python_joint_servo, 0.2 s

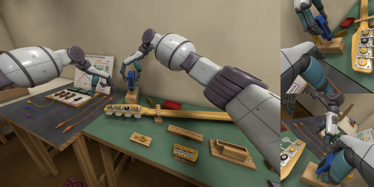R joints 130 12 -67 49 102 -83 -44, 936 46 183, 0 0 -100, 15 99 0, 49, tips 22 23 153, 30 93 155, 6 93 154. L joints 132 45 -86 75 108 -65 -27, 904 220 109, 0 0 -100, -56 83 0, 85, tips 21 14 152, 22 -128 153, 9 -54 93. Torso joints 269. Base. Head -1 26. Camera 273 -1 399, 90 -1 -44, -1 -100 0
right.servo_j([2.265, 0.215, -1.172, 0.848, 1.789, -1.446, -0.766])
right.gripper.move(0.049)
right.move_thumb(0.022, 0.023, 0.153)
right.move_index(0.030, 0.093, 0.155)
right.move_middle(0.006, 0.093, 0.154)
left.servo_j([2.302, 0.779, -1.493, 1.317, 1.883, -1.139, -0.476])
left.gripper.move(0.085)
left.move_thumb(0.021, 0.014, 0.152)
left.move_index(0.022, -0.128, 0.153)
left.move_middle(0.009, -0.054, 0.093)
torso.move(0.269)
base.move(0.000, 0.000, 0.000)
head.move(-0.013, 0.451)

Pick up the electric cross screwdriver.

right.gripper.move(0.041)
right.move_thumb(0.021, 0.027, 0.153)
right.move_index(0.030, 0.088, 0.155)
right.move_middle(0.006, 0.088, 0.154)
left.move_thumb(0.021, 0.013, 0.152)
left.move_index(0.022, -0.130, 0.153)
head.move(-0.010, 0.451)
